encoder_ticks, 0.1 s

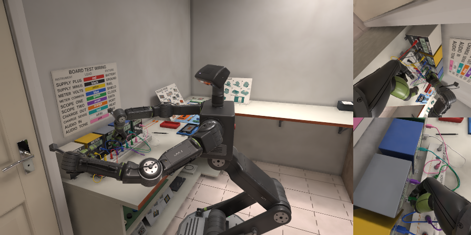R joints 88 -8 -80 41 56 -95 166, 658 8 81, 56 28 -78, -24 -85 -48, 0, tips 8 44 122, 15 63 127, 7 45 63, -10 43 56, -22 42 51. L joints 68 50 -41 49 121 -92 72, 573 318 193, -7 -99 11, -47 13 87, 12, tips 15 -28 124, 15 -66 125, 6 -44 74, -10 -40 66, -21 -39 60. Torso joints 287. Base. Camera -31 1147 665, 22 -92 -32, -97 -22 -2
3046,1960,1137,2510,2689,970,3941,0,8,44,122,15,63,127,7,45,63,-10,43,56,-22,42,51,2824,2614,1582,2607,3428,998,2867,12,15,-28,124,15,-66,125,6,-44,74,-10,-40,66,-21,-39,60,287,0,0,2048

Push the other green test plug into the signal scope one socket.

3050,1958,1138,2496,2684,983,3931,0,19,76,104,25,16,100,6,45,63,-10,43,56,-22,42,51,2826,2613,1582,2604,3427,997,2866,12,15,-28,124,15,-66,125,6,-44,74,-10,-40,66,-21,-39,59,287,0,0,2048
